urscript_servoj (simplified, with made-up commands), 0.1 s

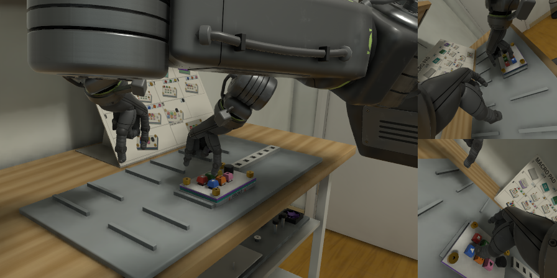R joints 101 -1 -114 112 57 -81 122, 410 93 73, 0 0 -100, 100 -1 0, 37, tips 13 10 104, 13 84 106, 5 36 63, -8 34 55, -18 33 50. L joints 115 72 -122 113 118 -50 -43, 447 243 139, 0 0 -100, -32 95 0, 41, tips 12 -3 104, 12 -76 105, 6 -36 62, -8 -33 56, -18 -33 50. Torso joints 669. Base. Camera -41 673 361, 58 -76 -30, -79 -61 3
right: servoj([1.7649, -0.0225, -1.9827, 1.9490, 0.9938, -1.4098, 2.1233])
right: rq_move(137)
right: set_thumb([0.013, 0.010, 0.104])
right: set_index([0.013, 0.084, 0.106])
right: set_middle([0.005, 0.036, 0.063])
right: set_ring([-0.008, 0.034, 0.055])
right: set_little([-0.018, 0.033, 0.050])
left: servoj([2.0076, 1.2592, -2.1218, 1.9808, 2.0661, -0.8772, -0.7532])
left: rq_move(126)
left: set_thumb([0.012, -0.003, 0.104])
left: set_index([0.012, -0.076, 0.105])
left: set_middle([0.006, -0.036, 0.062])
left: set_ring([-0.008, -0.033, 0.056])
left: set_little([-0.018, -0.033, 0.050])
set_torso([0.669])
set_base([0.000, 0.000, 0.0000])

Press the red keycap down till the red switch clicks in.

right: servoj([1.7588, -0.0357, -1.9878, 1.9391, 0.9942, -1.4154, 2.1409])
right: rq_move(142)
right: set_thumb([0.013, 0.012, 0.104])
right: set_index([0.013, 0.085, 0.105])
right: set_middle([0.005, 0.037, 0.063])
right: set_little([-0.017, 0.033, 0.049])
left: servoj([2.0076, 1.2591, -2.1214, 1.9806, 2.0670, -0.8771, -0.7536])
left: rq_move(127)
set_base([0.000, 0.000, 0.0001])
